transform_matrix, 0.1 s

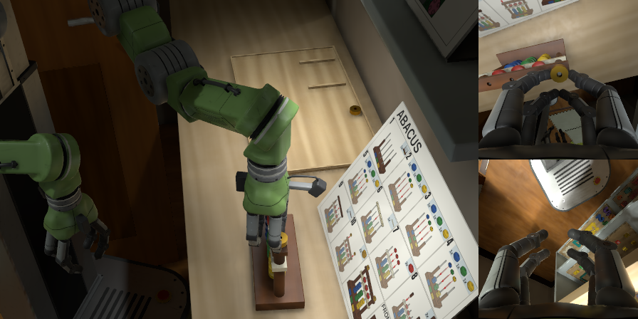R 168 -186 42, 0 0 -100, 46 89 0, 30, tips 18 -23 146, 18 23 147, -18 23 147, -18 -23 147. L 532 -162 177, 0 0 -100, 9 -100 0, 23, tips 19 21 146, 18 -19 146, -18 -5 147, -18 9 147. Base. Camera 721 -855 982, -24 71 -66, 96 29 -4
right matrix: -0.890 0.456 0.000 0.168 0.456 0.890 0.001 -0.186 0.000 0.001 -1.000 0.042; gripper: 0.030; thumb: 0.018 -0.023 0.146; index: 0.018 0.023 0.147; middle: -0.018 0.023 0.147; ring: -0.018 -0.023 0.147
left matrix: 0.996 0.094 -0.002 0.532 0.094 -0.996 0.005 -0.162 -0.002 -0.005 -1.000 0.177; gripper: 0.023; thumb: 0.019 0.021 0.146; index: 0.018 -0.019 0.146; middle: -0.018 -0.005 0.147; ring: -0.018 0.009 0.147
base: 0.000 0.000 0.000

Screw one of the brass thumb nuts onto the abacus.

right matrix: -0.890 0.456 0.000 0.168 0.456 0.890 0.000 -0.186 0.000 0.000 -1.000 0.042; thumb: 0.018 -0.023 0.147
left matrix: 0.995 0.104 -0.003 0.533 0.104 -0.995 0.005 -0.162 -0.002 -0.006 -1.000 0.177; gripper: 0.027; thumb: 0.019 0.023 0.146; index: 0.018 -0.021 0.146; middle: -0.018 -0.006 0.147; ring: -0.018 0.011 0.147
